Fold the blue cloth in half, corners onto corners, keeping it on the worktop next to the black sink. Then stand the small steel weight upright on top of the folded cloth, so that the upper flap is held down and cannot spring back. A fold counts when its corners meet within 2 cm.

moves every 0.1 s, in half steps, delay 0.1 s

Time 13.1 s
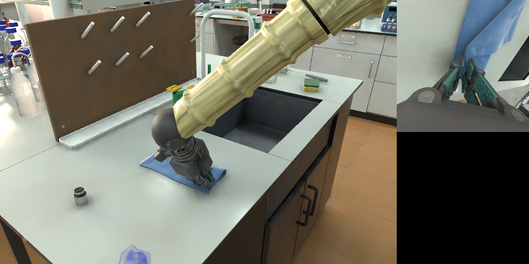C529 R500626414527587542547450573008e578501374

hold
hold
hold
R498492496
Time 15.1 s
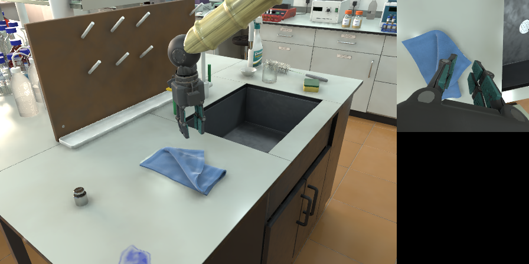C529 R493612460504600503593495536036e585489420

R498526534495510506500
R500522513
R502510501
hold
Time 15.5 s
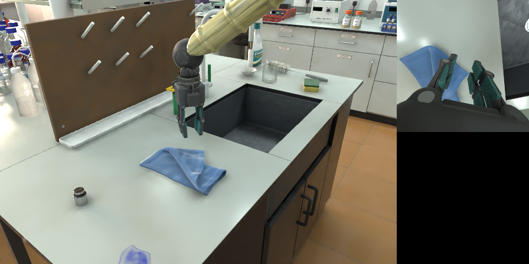C529 R492616467500600499596500529036e586492429

hold
hold
hold
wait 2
R505504491502512501500
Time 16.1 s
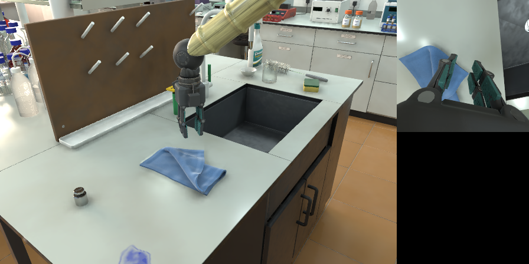C529 R493616467500600500596500529036e585492429

R513512485502524501500
R519516480500532500500
R522518479500534500500
R521524481500532500500
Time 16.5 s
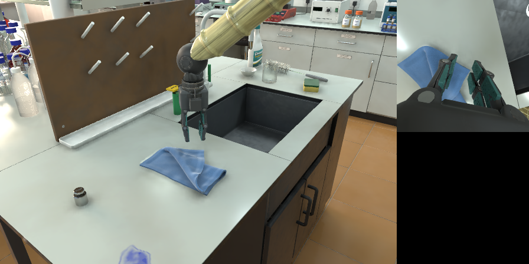C529 R495619464500600500599500511036e585491424

R520530482500526500500
R513534487500514500500
R506532492
R503522497
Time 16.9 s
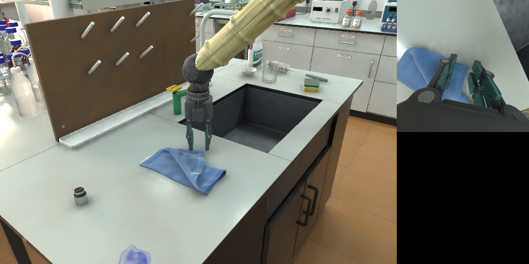C529 R499626461500600500600501496036e583492419

hold
hold
hold
hold
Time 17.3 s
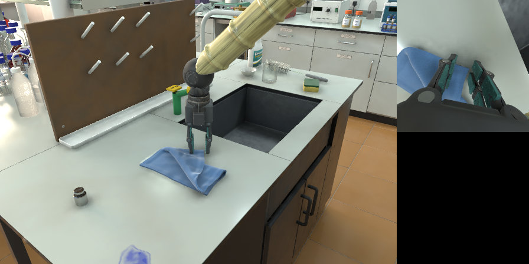C529 R499628460500600500600500496036e583493420

hold
R501502498
R501504498500500500493
R497502500
R493500499500500500489
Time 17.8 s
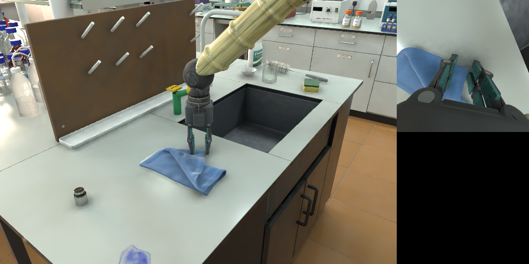C529 R499628460500600500600500496033e582493420

R493502499
R493502499500500500492
R492504501
R492504501501500498496
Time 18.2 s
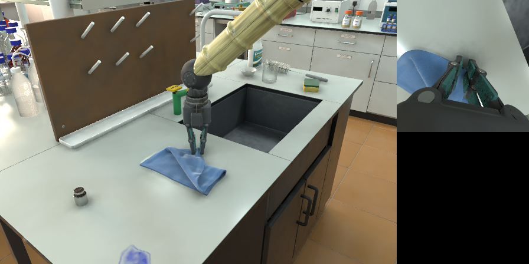C529 R497629460500600500600500496013e582494420

R493502499
R493504499500502500495
R496504499500502500495
R497504500500500500500
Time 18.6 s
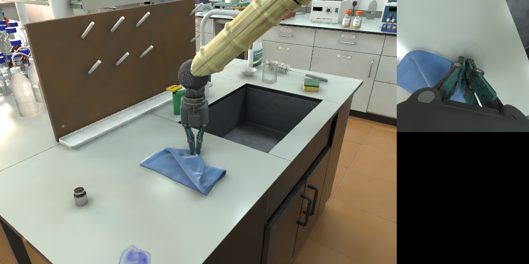C529 R495629461500600500600500495005e581496420

R497506500
hold
hold
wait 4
R494488498504492495500
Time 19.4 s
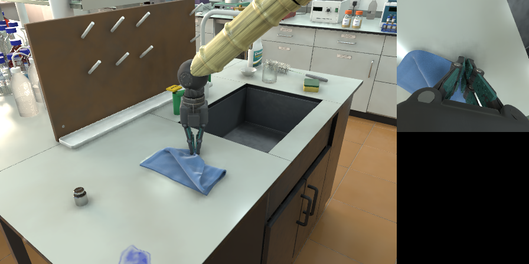C529 R495629461500600500600500496005e580496420

R489474494508482491500
R482462490510474488500
R479454488510470488500
R471454484511468486500
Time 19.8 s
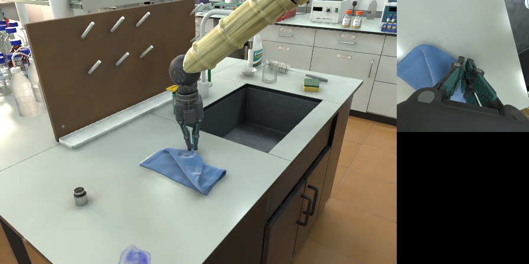C529 R492623459506600506599493510005e579497416

R464462484511468486500
R457472480511468486500
R454480480511468486500
R451486478513468485500
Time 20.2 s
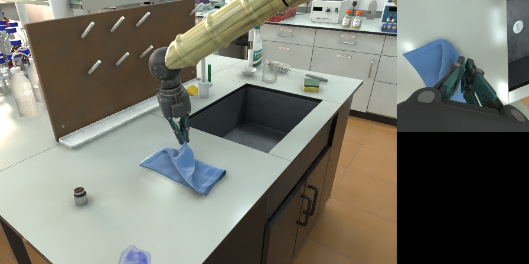C529 R484615456514598516593482533005e576501410

R449496477511468486500
R449504477511468486500
R451510478511468486500
R452518479511468486500
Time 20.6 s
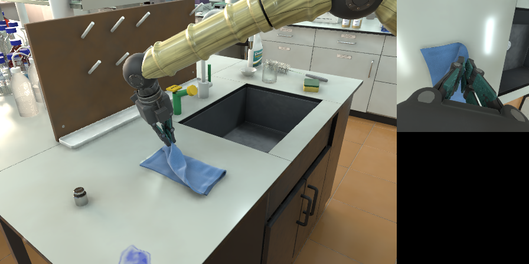C529 R473615451519594528580468551005e569512404

R455524479511468486500
R460532480511468486500
R464536484510470488500
R472534487509474489500
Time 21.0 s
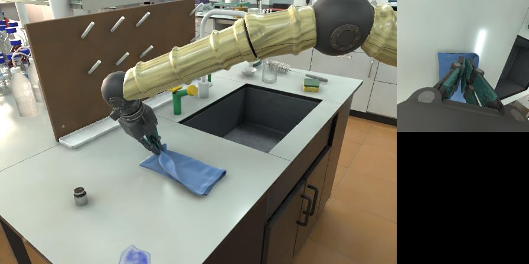C529 R464620447521589540562456565005e563528400

R478526489506478492500
R489514494504486495500
hold
hold
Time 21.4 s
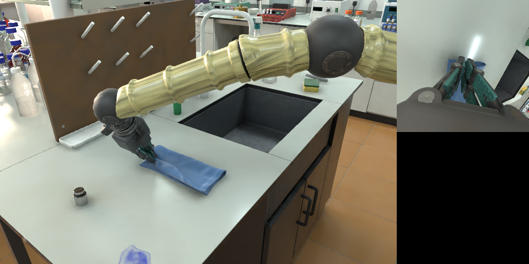C529 R460625445520586546550450571005e561538398

hold
hold
R500500497500500500523
hold
hold
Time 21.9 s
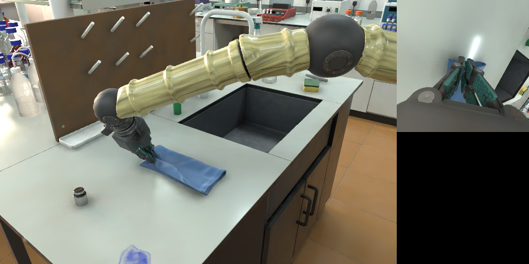C529 R460625445520587546551451571010e561538397

hold
hold
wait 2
R502498501
hold
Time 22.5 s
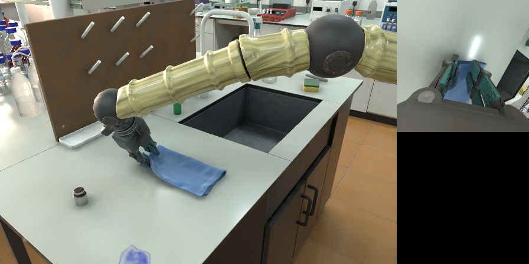C529 R460625445520586546550451571028e561538397

R502498501
hold
hold
R500498500502500501492
hold
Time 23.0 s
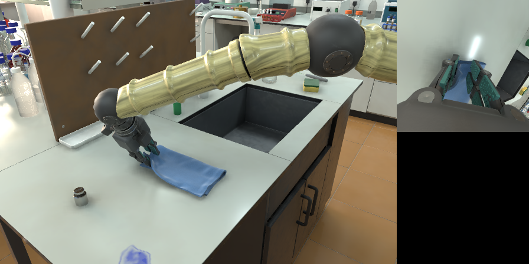C529 R460625445520586546550451571028e561538397

hold
hold
R500500500500500500493
hold
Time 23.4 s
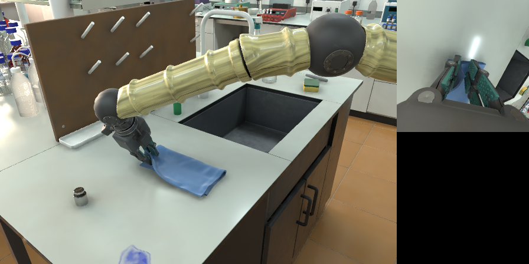C529 R460625445520586546551450570020e561537397

hold
R501498498500500500496
hold
hold
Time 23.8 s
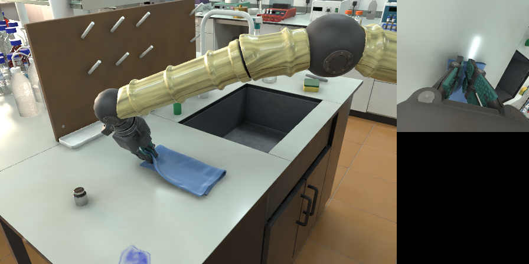C529 R460625445520586546551450571008e561538397

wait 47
R500500500500500500495
hold
hold
R501498498
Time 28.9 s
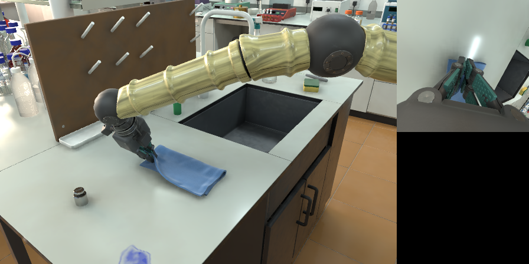C529 R460625445520586546551450571003e561538397

hold
hold
hold
hold
R506484502
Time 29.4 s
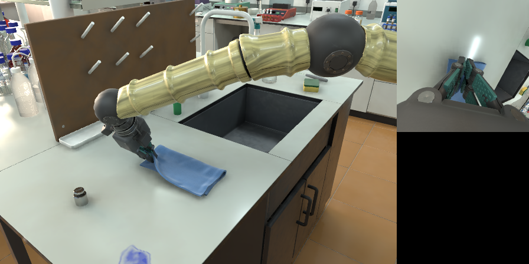C529 R460625445520586546551450571003e561538397

R513468506
R520456511
R523458516
R522464518
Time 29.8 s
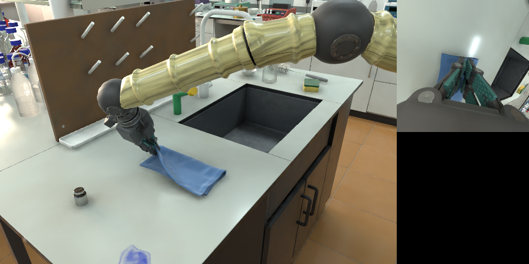C529 R463619447520586546551451571003e562531397

R519474515
R511484509
hold
hold
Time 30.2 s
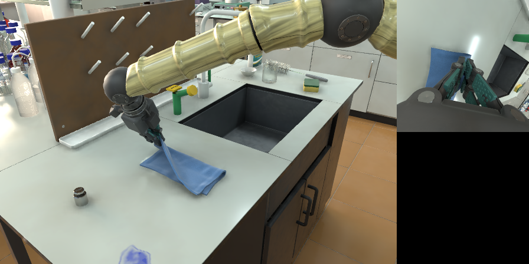C529 R466614450520586546551451571003e565523397

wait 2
R501498498
R501500498
R496510502
R490518502
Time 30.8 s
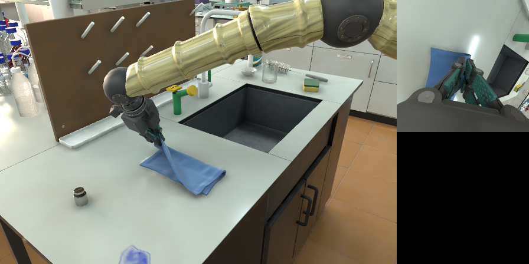C529 R466614450520586546551450571003e565524397

R486524499
R484524492
R486524489
R486524489
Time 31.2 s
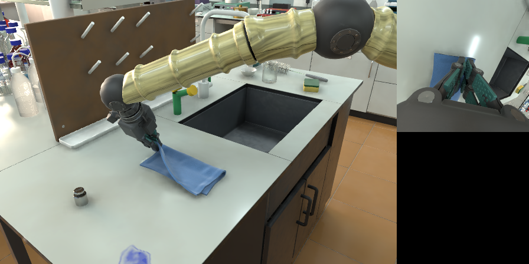C529 R463619450520586546551450571003e563530398

R488524493
R489522494
R495512496
hold
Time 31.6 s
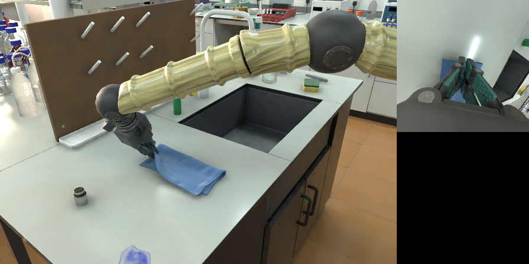C529 R460624448520586546551450571003e561537398

R500498500
hold
R500500500500500500525
hold
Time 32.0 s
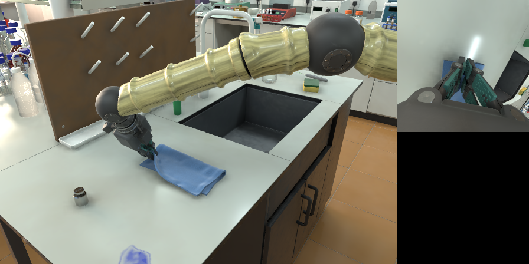C529 R460625448520586546551450571003e561537399

hold
hold
R500496497
R498484490
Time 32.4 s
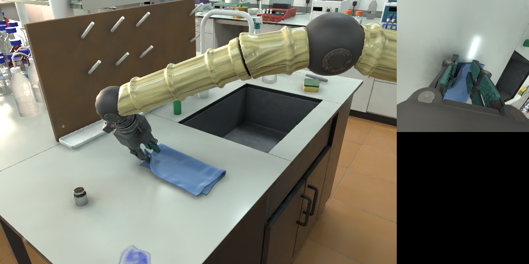C529 R460625448520586546551450571028e561537398

R494466479
R494442464493500502500
R501430449485500506504
R529444436477500509500
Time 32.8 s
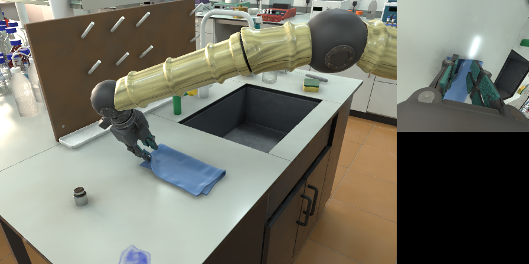C529 R459618444519587545551452572028e562534397

R560468427473498511505
R577486426473498511500
R582496428471500510500
R584504429470500511500
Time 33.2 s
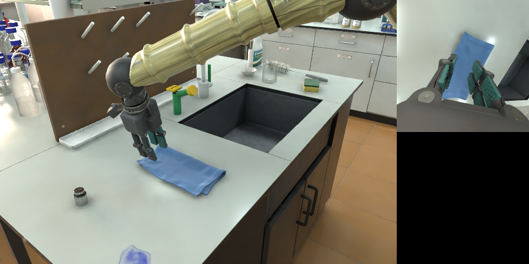C529 R469610429512595529553470579036e571508394

R581506432470498511500
R579510435471498510500e553424543
R568520442474500507500
R545530462482500503500
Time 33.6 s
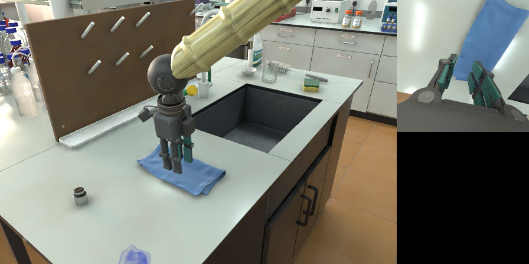C529 R487612414503600508554492584036e584487398

R524532481490500502500
R508522494
hold
R500500500
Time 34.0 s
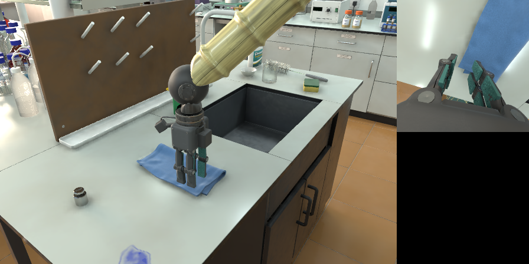C529 R493618409500600500554500584036e587484403

hold
hold
hold
R502508501505504497500
R502518501511508493500
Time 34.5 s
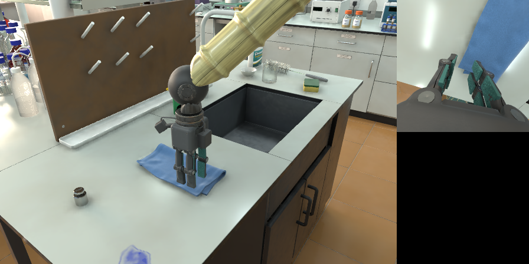C529 R493618409500600500554500584036e587484403

R501528498513512490500
R502530501516512490500
R503528503516510490500
R502520501512508492500
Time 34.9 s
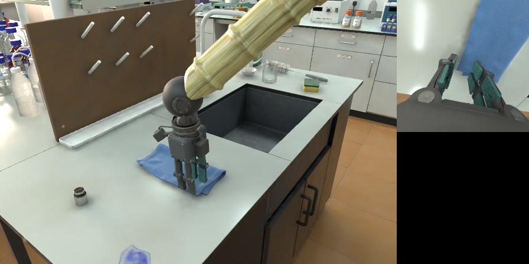C529 R493623409507599509560489579036e582490393

R501510498507506495500
R500502500
hold
hold
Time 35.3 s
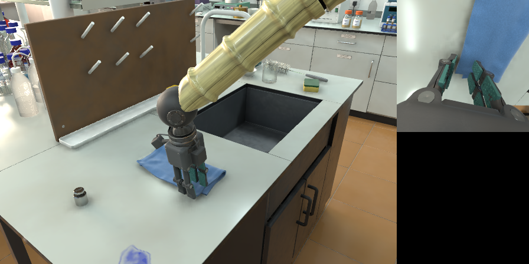C529 R493626409511598514563482576036e580494388

hold
R500504500
R500508500
R500512500
R500512500
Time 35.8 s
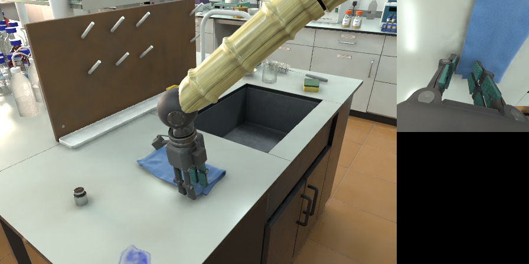C529 R493627410511598514563482576036e580494388

R500510500
R500510500
R500500500
hold
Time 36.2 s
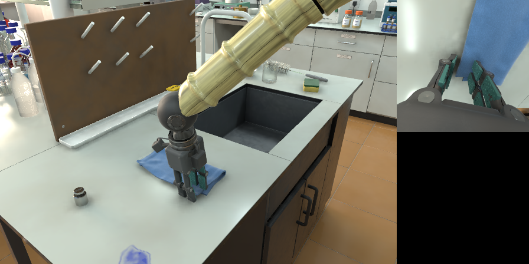C529 R493628410511598514563482576036e579495388

hold
hold
hold
hold
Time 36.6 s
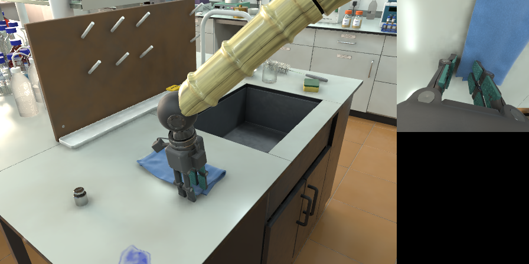C529 R493628410511598514563482576036e579495388

R502500501500500500494
R503498503
R505498504500500500487
R506498505
R505500507500500500493
